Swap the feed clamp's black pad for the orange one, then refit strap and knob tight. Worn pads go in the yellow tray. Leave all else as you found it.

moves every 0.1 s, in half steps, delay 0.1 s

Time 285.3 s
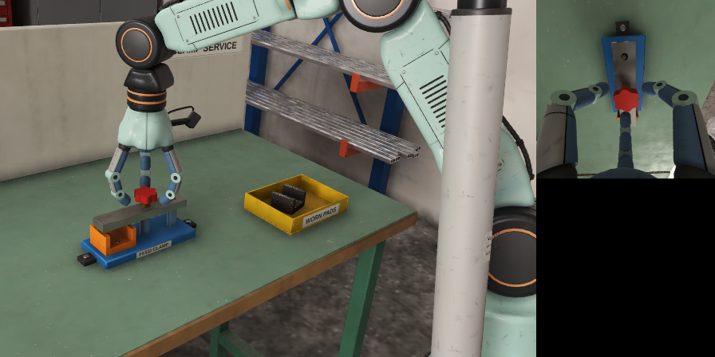C525 R460609467500600499539499408052t500466646i530517647m470517647e539518444

R500500500500408500500t500511500i490494500
R500500500501444502500t500512500i489494500m511494500
R500500500501488502500t500503499i495497498m505497498
R500500500500538500500t500510495i485491492m515491492
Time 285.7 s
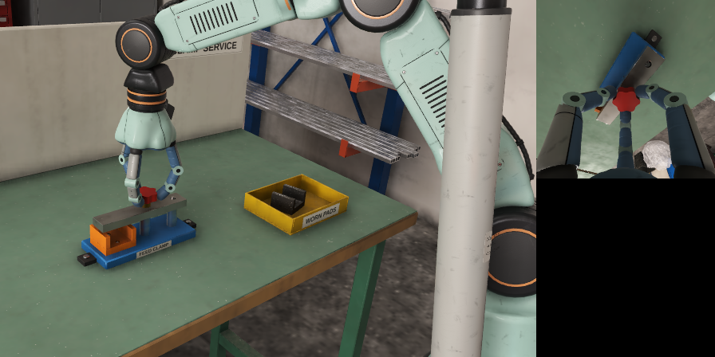C525 R460609467500600500574500432031t500477647i521512647m479512647e539517444

R500500500500580500500t500520489i473485482m527485482
R498500501500600500500t500526485i466482476m533481476
R498498501500606500500t500525486m532481477
R500496500500610500500m531481478
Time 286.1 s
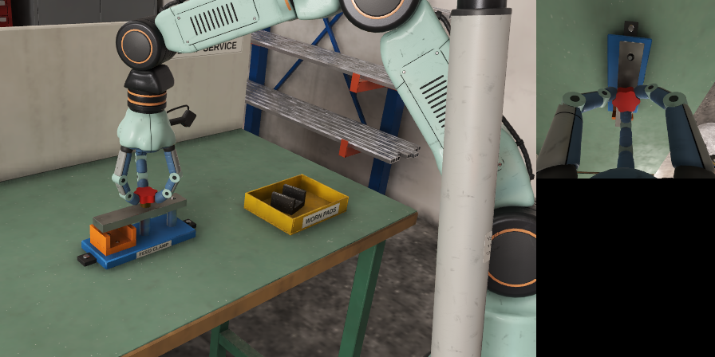C525 R460609467500600500524500403028t500479645i520510646m481512645e539518444

R500496500500610500500t500524487
R500498500500610500500i467483477m530481478
R500498500500608500500
R500496500500608500500
